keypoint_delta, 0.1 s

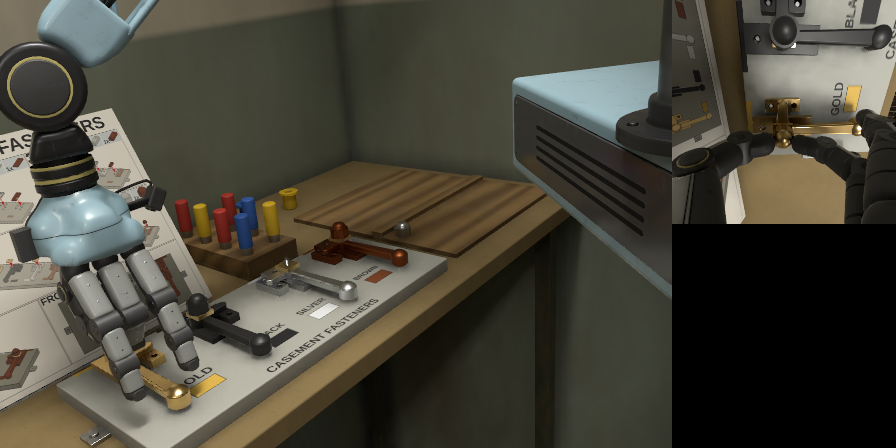R -279 341 607, 4 100 -5, 72 -6 -69, 18, tips 0 -22 158, 30 95 176, 0 19 161, -30 94 176. Base. Camera 401, -4 35 93, 99 11 0

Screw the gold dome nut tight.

R499500500513500490490501510t500519488i500501500m500469478r500500500 B500500500
